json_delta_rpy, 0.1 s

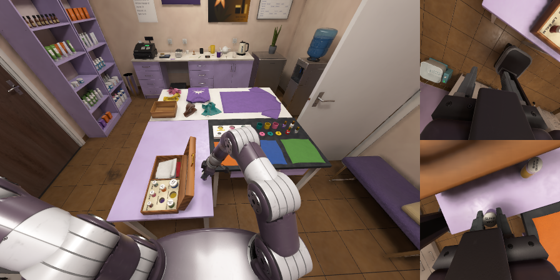R 473 3 924, 7 37 -93, 99 -17 1, 29. L 160 454 998, -1 0 -100, 31 -95 0, 56. Base. Camera 23 -3 1667, 70 -5 -71, -6 -100 0

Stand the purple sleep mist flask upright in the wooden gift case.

{"right": {"position": {"x": -5.0, "y": -3.8, "z": 14.2}, "rotation": {"roll": 0.0, "pitch": -0.2, "yaw": -0.6}, "grip": 0.24}}
